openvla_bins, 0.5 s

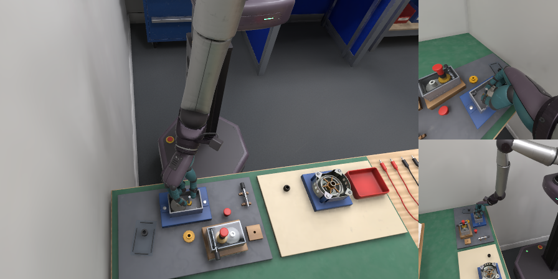R -58 162 758, 25 78 57, -72 55 -43, 6, tips 15 31 124, 15 63 125, 7 43 70, -10 40 63, -22 41 56. Camera 803, 9 -54 -83

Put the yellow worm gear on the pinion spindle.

131 117 101 130 125 126 35 128 124 128 128 131 128 128 128 130 128 128 130 128 128 129
